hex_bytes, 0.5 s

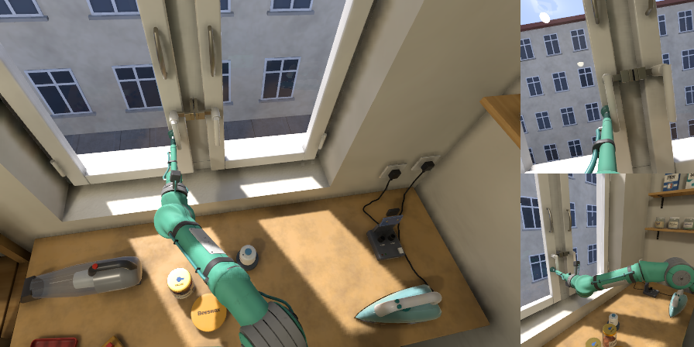R -220 734 652, -18 0 98, 98 1 18, 40. Camera 1963, 6 82 57, 100 -8 0

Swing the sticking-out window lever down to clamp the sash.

7FA6F35628087FE800000
